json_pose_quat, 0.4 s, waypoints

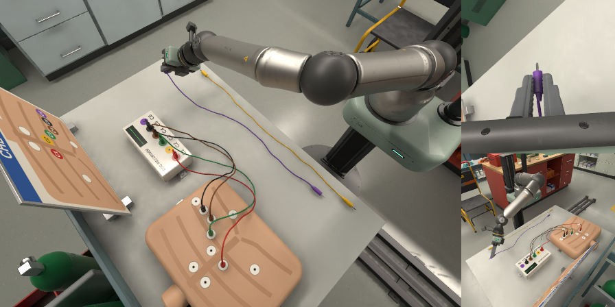R 478 -590 97, 29 -67 -68, -77 27 -58, 11. Camera 766 24 741, -32 -32 -89, -74 67 2
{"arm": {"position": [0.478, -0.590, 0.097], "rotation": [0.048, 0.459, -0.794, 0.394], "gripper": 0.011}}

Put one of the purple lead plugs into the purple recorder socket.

{"arm": {"position": [0.534, -0.551, 0.138], "rotation": [-0.144, 0.299, -0.876, 0.350], "gripper": 0.000}}
